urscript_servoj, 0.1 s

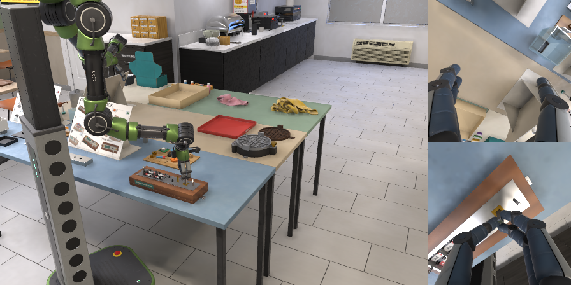R joints 25 -11 93 35 -90 73, 365 -291 87, 1 -7 -100, -19 -98 7, 0, tips 0 -8 145, 12 9 147, -12 3 145. L joints 43 37 68 -41 -105 -96, 465 679 335, 0 0 -100, -74 67 0, 126, tips 0 75 145, 12 -74 147, -12 -74 147. Torso joints 817. Base. Camera -400 -1577 902, 54 74 -40, 80 -59 -2
servoj([0.4372, -0.1990, 1.6157, 0.6180, -1.5693, 1.2665]) # right
rq_move(255) # right
set_thumb([0.000, -0.008, 0.145]) # right
set_index([0.012, 0.009, 0.147]) # right
set_middle([-0.012, 0.003, 0.145]) # right
servoj([0.7557, 0.6514, 1.1920, -0.7215, -1.8291, -1.6824]) # left
rq_move(0) # left
set_thumb([0.000, 0.075, 0.145]) # left
set_index([0.012, -0.074, 0.147]) # left
set_middle([-0.012, -0.074, 0.147]) # left
set_torso([0.817])
set_base([0.000, 0.000, 0.0000])

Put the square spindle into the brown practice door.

servoj([0.4367, -0.1979, 1.6135, 0.6181, -1.5685, 1.2656]) # right
rq_move(253) # right
set_thumb([0.000, -0.011, 0.145]) # right
set_index([0.012, 0.012, 0.147]) # right
set_middle([-0.012, 0.006, 0.145]) # right
set_base([0.000, 0.000, -0.0003])
